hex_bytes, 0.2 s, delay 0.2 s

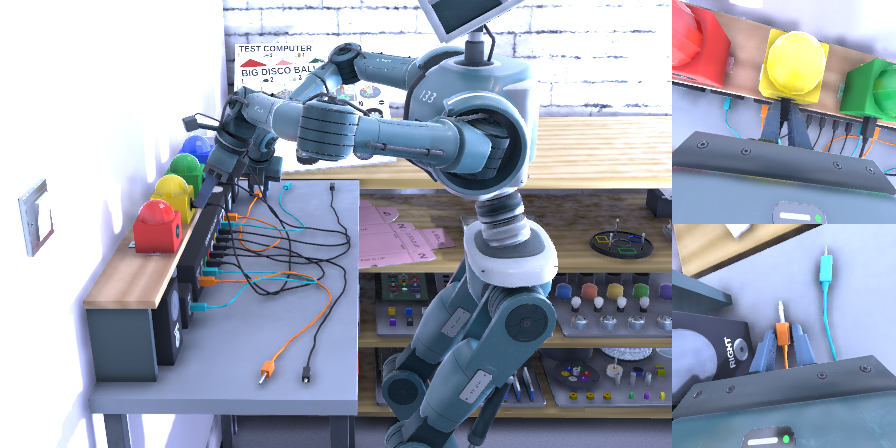R -206 762 2030, -10 86 51, 99 14 -4, 24. L -265 587 1524, -49 87 1, 3 0 100, 12. Base. Camera 780, -1 39 92, 100 1 0

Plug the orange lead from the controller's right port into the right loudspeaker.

800800800800800800FFF800800800800800800FFF800800800
